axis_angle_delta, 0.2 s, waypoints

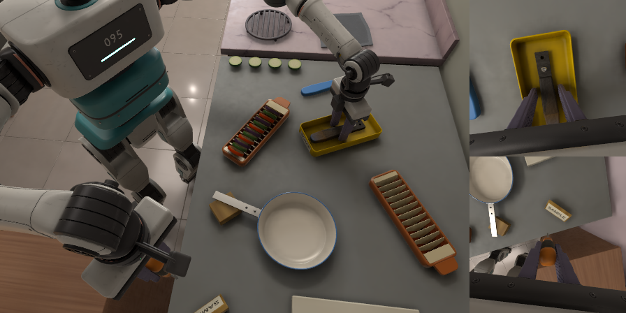R 569 -268 240, -1 0 -100, 16 -99 0, 28. L 617 351 22, 3 4 -100, 85 -53 0, 46. Base. Camera 758 -242 798, -36 35 -86, 75 66 -4

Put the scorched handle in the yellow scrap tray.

right position: 0.0 0.0 0.0; gripper: 0.0
left position: 0.6 1.0 1.3; rotation: 0.87 -0.49 -0.01 2.4; gripper: 4.0
base: 0.0 0.0 0.0
